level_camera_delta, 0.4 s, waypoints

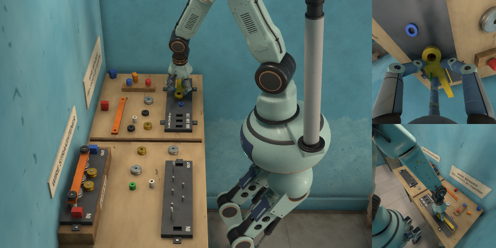R -14 1083 1716, 1 98 22, -60 -17 78, 35, tips 0 -25 146, 19 12 145, -25 16 145. Base. Camera 1132, 0 59 81, 100 -1 0

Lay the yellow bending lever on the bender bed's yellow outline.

R500502505500500499486t500524488i476482483m525481485 B500500500
